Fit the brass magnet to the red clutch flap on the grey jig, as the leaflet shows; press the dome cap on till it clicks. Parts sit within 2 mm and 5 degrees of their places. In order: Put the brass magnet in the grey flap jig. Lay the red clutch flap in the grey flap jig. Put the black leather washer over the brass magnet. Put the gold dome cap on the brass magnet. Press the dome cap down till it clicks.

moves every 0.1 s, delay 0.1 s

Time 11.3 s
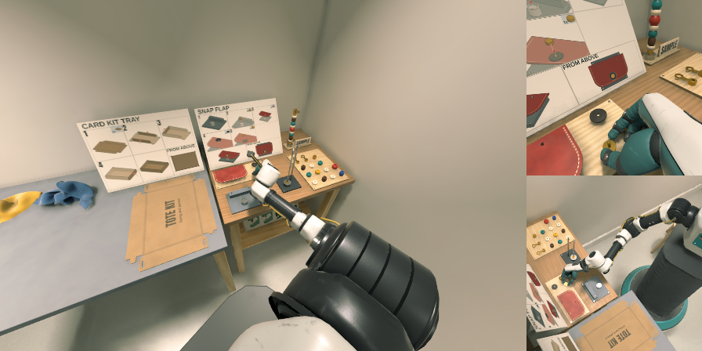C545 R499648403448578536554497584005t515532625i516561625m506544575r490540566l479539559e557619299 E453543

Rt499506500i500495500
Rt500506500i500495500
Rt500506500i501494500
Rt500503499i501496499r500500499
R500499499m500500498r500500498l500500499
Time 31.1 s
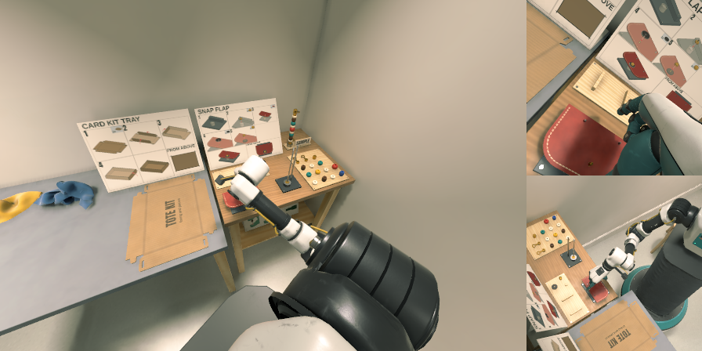C545 R486635364499600502462498592072t515488623i516606624m506544575r490540566l478539559e550624293 E453543

hold
R502499511500503500500t499513502i499486502
R504501524500507500500t500517500i500482498
R507502540500511500500t500514498i500485495
R509504550500513500500t500509493i501487484
R511504555500515499500t501511486i501489486
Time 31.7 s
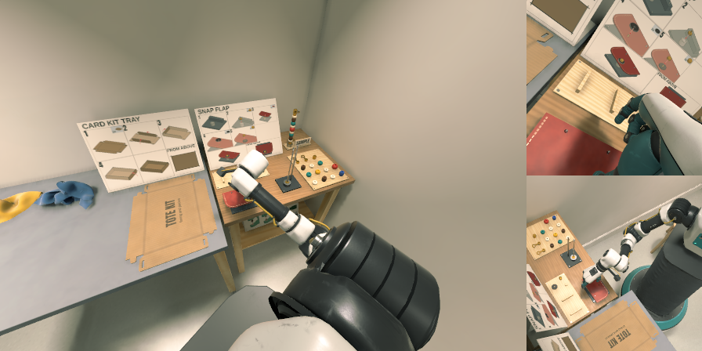C545 R487636375499600502471498596045t515505623i515586620m506543575r490540566l478539559e549622298 E453543

R512504557501516499500t500510486i500495492
R511504557501516500500t500504491i500497497
R511504556502515500500t500504496
R511503556502515500500t500501500i500499499m500500499r500500499
R511503552501514500500t500503499i500499500r499500500
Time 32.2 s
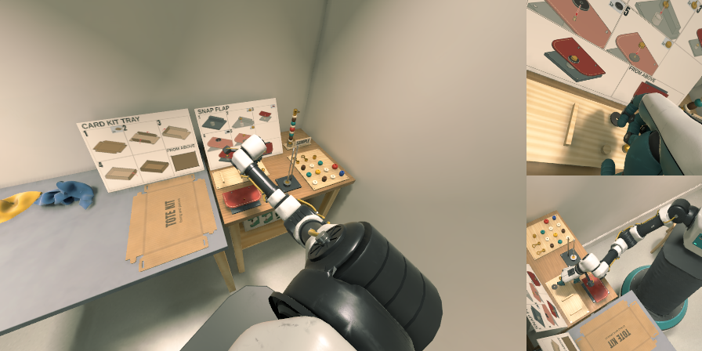C545 R493639403500600502496498600028t516516608i516576608m506543575r490540566l478539559e538615311 E453543

R509502543501512500500t500502500i501496499r500500499
R506501530501509499500t500505499i501493498m500500497r500500497l501501498
R503500515t500500499i500501500m500500501r500500501l501500500
Rm500500501r500500501l500500501
hold
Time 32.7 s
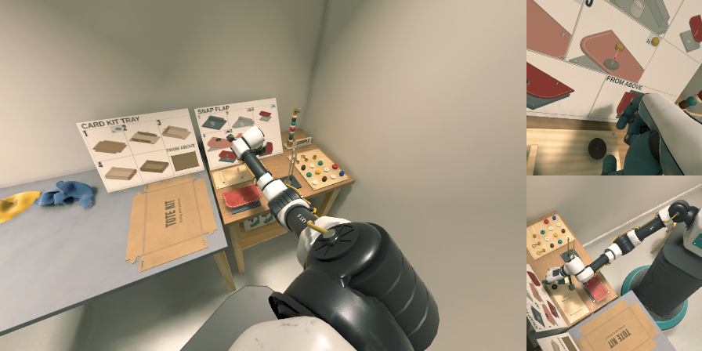C545 R497641419500600502512498599024t516519607i517573607m506543574r490540565l479539559e525606320 E453543

hold
hold
R500505499501500500500
R500513499
R501520499
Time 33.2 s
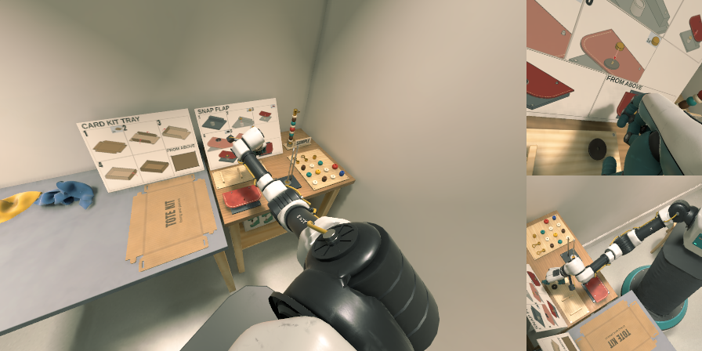C545 R497642419500600503512497599026t516518606i516575608m506543574r490540566l478539560e525606320 E453543

R501521499501500500500
R501518499
R500513498
R500508498
R500506498
